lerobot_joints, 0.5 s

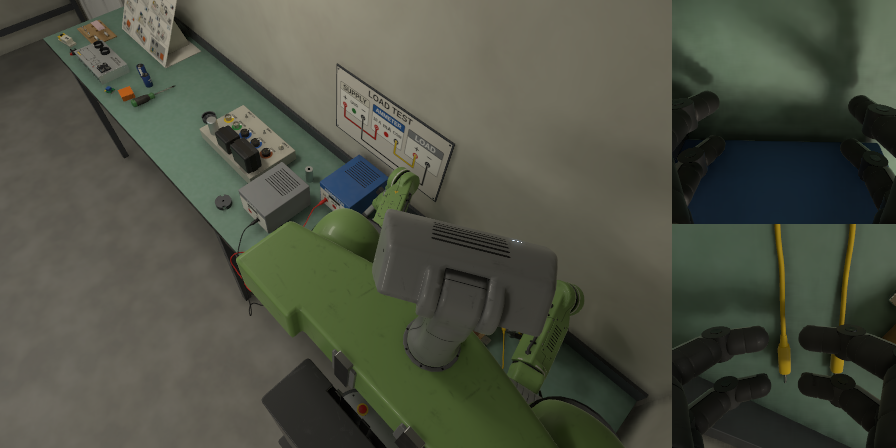R joints -12 2 42 51 39 -116 -74, 529 -99 34, 0 0 -100, -58 82 0, 18, tips 19 -17 131, 18 17 130, -18 17 131, -18 -17 131. L joints 26 9 41 39 13 -98 5, 517 487 31, 0 31 -95, -100 0 0, 90, tips 18 53 147, 18 -53 147, -18 -54 147, -18 53 147. Torso joints 824. Base. Camera -167 -44 1245, 38 41 -83, 74 -67 0
{"right_j1.pos": -12.4, "right_j2.pos": 2.1, "right_j3.pos": 42.0, "right_j4.pos": 50.7, "right_j5.pos": 38.7, "right_j6.pos": -116.0, "right_j7.pos": -74.1, "right_grip.pos": 14, "right_thumb_x.pos": 18.7, "right_thumb_y.pos": -16.7, "right_thumb_z.pos": 130.7, "right_index_x.pos": 18.4, "right_index_y.pos": 17.2, "right_index_z.pos": 130.5, "right_middle_x.pos": -18.4, "right_middle_y.pos": 17.1, "right_middle_z.pos": 130.8, "right_ring_x.pos": -18.4, "right_ring_y.pos": -17.2, "right_ring_z.pos": 130.5, "left_j1.pos": 25.8, "left_j2.pos": 9.5, "left_j3.pos": 40.5, "left_j4.pos": 38.9, "left_j5.pos": 13.2, "left_j6.pos": -97.5, "left_j7.pos": 5.5, "left_grip.pos": 72, "left_thumb_x.pos": 18.0, "left_thumb_y.pos": 52.7, "left_thumb_z.pos": 146.6, "left_index_x.pos": 18.4, "left_index_y.pos": -53.5, "left_index_z.pos": 146.8, "left_middle_x.pos": -18.4, "left_middle_y.pos": -53.6, "left_middle_z.pos": 146.9, "left_ring_x.pos": -18.4, "left_ring_y.pos": 53.1, "left_ring_z.pos": 146.6, "t1.pos": 823.7, "forward.pos": 0.0, "left.pos": 0.0, "turn_left.pos": 0.0}

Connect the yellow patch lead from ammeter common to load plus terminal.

{"right_j1.pos": -12.3, "right_j2.pos": 3.6, "right_j3.pos": 38.6, "right_j4.pos": 49.6, "right_j5.pos": 36.3, "right_j6.pos": -111.7, "right_j7.pos": -76.9, "right_grip.pos": 14, "right_thumb_x.pos": 18.7, "right_thumb_y.pos": -16.6, "right_thumb_z.pos": 130.7, "right_index_x.pos": 18.4, "right_index_y.pos": 17.0, "right_index_z.pos": 130.4, "right_middle_x.pos": -18.4, "right_middle_y.pos": 17.5, "right_middle_z.pos": 130.6, "right_ring_x.pos": -18.4, "right_ring_y.pos": -17.0, "right_ring_z.pos": 130.4, "left_j1.pos": 25.8, "left_j2.pos": 9.5, "left_j3.pos": 40.5, "left_j4.pos": 38.9, "left_j5.pos": 13.2, "left_j6.pos": -97.5, "left_j7.pos": 5.5, "left_grip.pos": 72, "left_thumb_x.pos": 18.1, "left_thumb_y.pos": 52.8, "left_thumb_z.pos": 146.6, "left_index_x.pos": 18.4, "left_index_y.pos": -54.0, "left_index_z.pos": 146.9, "left_middle_x.pos": -18.4, "left_middle_y.pos": -53.6, "left_middle_z.pos": 146.5, "left_ring_x.pos": -18.4, "left_ring_y.pos": 52.8, "left_ring_z.pos": 146.3, "t1.pos": 823.7, "forward.pos": 0.0, "left.pos": 0.1, "turn_left.pos": 0.0}
